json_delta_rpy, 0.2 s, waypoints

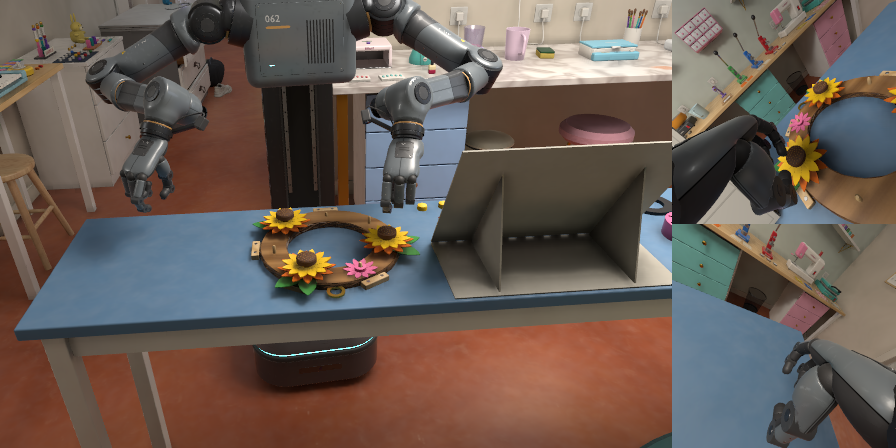R 488 -354 84, 1 1 -100, 82 -57 1, 26, tips 17 17 107, 27 76 109, 6 43 75, -13 40 67. L 603 123 88, 1 0 -100, -94 33 -1, 9, tips 18 -28 107, 26 -64 108, 6 -44 74, -13 -40 66. Base. Camera 1541 -133 603, -86 13 -49, 16 99 -2

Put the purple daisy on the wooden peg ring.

{"right": {"position": {"x": -0.2, "y": 0.2, "z": 0.3}, "rotation": {"roll": -0.2, "pitch": 0.1, "yaw": 0.4}, "grip": 0.28, "thumb": {"thumb_x": -0.8, "thumb_y": 0.0, "thumb_z": -0.1}, "index": {"index_x": -0.4, "index_y": -0.2, "index_z": -0.1}, "middle": {"middle_x": 0.0, "middle_y": 0.0, "middle_z": 0.1}, "ring": {"ring_x": -0.1, "ring_y": 0.1, "ring_z": -0.5}}, "left": {"position": {"x": -19.8, "y": 47.8, "z": -3.9}, "rotation": {"roll": 0.0, "pitch": 0.5, "yaw": -0.5}, "grip": 0.12, "thumb": {"thumb_x": -0.5, "thumb_y": 1.9, "thumb_z": 1.0}, "index": {"index_x": 0.1, "index_y": -2.2, "index_z": 1.2}, "middle": {"middle_x": 0.0, "middle_y": 0.5, "middle_z": 1.0}, "ring": {"ring_x": 0.0, "ring_y": 0.0, "ring_z": 0.5}}}
